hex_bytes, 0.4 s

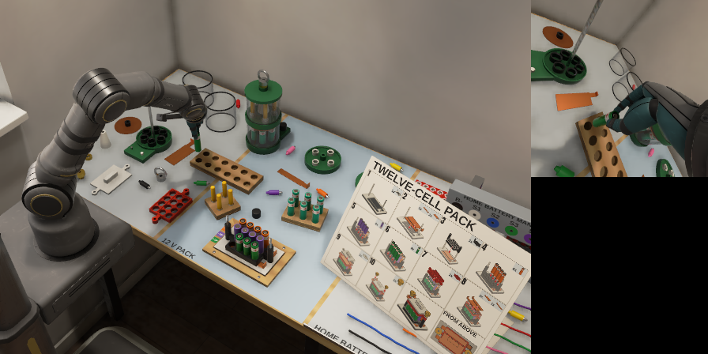R -186 1087 1308, 0 100 0, 8 0 100, 6, tips 13 26 105, 13 52 105, 6 37 54. Base. Camera 2029, 0 69 72, 100 0 0

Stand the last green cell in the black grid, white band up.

6605866747F67F8AF5FFF800800800800800800800800800800800800
